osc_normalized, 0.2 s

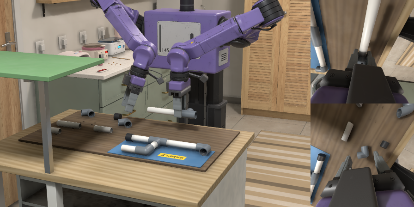R 448 -57 89, 22 -26 -94, -75 -66 0, 68. L 421 150 84, -1 0 -100, -100 -8 1, 27. Base. Camera 1968 907 595, -84 -47 -27, -48 88 -1

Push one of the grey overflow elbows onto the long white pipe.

[0.011, -0.015, -0.096, 0.000, 0.000, 0.006, -0.45, 0.000, 0.000, 0.000, 0.000, 0.000, 0.000, 1.00, 0.000, 0.000, 0.000]
